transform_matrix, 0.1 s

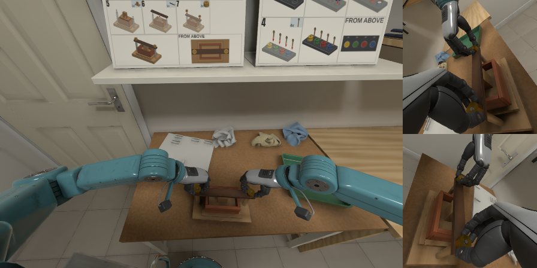R 385 -122 144, -1 0 -100, 40 92 -1, 19, tips 17 28 125, 24 63 125, 7 61 125. L 356 68 144, 1 0 -100, -55 84 -1, 18, tips 18 -30 124, 24 -61 125, 6 -64 125. Base. Head 11 43. Camera 143 15 625, 72 13 -68, 18 -98 0
right matrix: -0.916 0.400 -0.007 0.385 0.400 0.916 -0.004 -0.122 0.005 -0.007 -1.000 0.144; gripper: 0.019; thumb: 0.017 0.028 0.125; index: 0.024 0.063 0.125; middle: 0.007 0.061 0.125
left matrix: -0.837 -0.547 0.009 0.356 -0.547 0.837 -0.004 0.068 -0.005 -0.008 -1.000 0.144; gripper: 0.018; thumb: 0.018 -0.030 0.124; index: 0.024 -0.061 0.125; middle: 0.006 -0.064 0.125
base: 0.000 0.000 0.000
head: 0.184 0.753

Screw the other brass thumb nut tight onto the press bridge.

right matrix: -0.916 0.400 -0.005 0.386 0.400 0.916 -0.004 -0.123 0.003 -0.006 -1.000 0.144; gripper: 0.020; thumb: 0.017 0.027 0.124; index: 0.024 0.064 0.125; middle: 0.007 0.062 0.125
left matrix: -0.842 -0.539 0.009 0.356 -0.539 0.842 -0.005 0.068 -0.004 -0.009 -1.000 0.145; thumb: 0.019 -0.029 0.124; index: 0.024 -0.062 0.125; middle: 0.006 -0.065 0.125
